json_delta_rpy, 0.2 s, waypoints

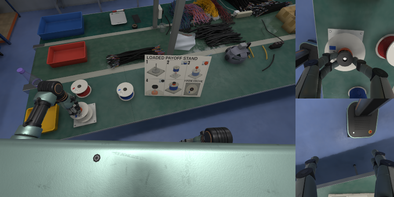R 198 -249 143, 0 0 -100, 0 100 0, 126, tips 0 -75 146, 12 74 147, -12 74 147. L 400 444 125, 0 0 -100, 96 27 0, 30, tips 0 26 145, 12 -23 146, -12 -20 146. Base. Camera 114 2 842, 45 1 -89, 2 -100 0

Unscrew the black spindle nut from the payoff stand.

{"right": {"position": {"x": -0.2, "y": 0.2, "z": 0.1}}, "left": {"position": {"x": -1.3, "y": 2.4, "z": -0.1}, "rotation": {"roll": 0.0, "pitch": 0.1, "yaw": 5.0}, "grip": 0.12, "thumb": {"thumb_x": 0.0, "thumb_y": -20.0, "thumb_z": -7.0}, "index": {"index_x": 0.0, "index_y": 17.0, "index_z": -5.0}, "middle": {"middle_x": 0.0, "middle_y": 15.0, "middle_z": -5.0}}, "base": {"forward": 0.0, "left": 0.1, "turn_left": 0.0}}
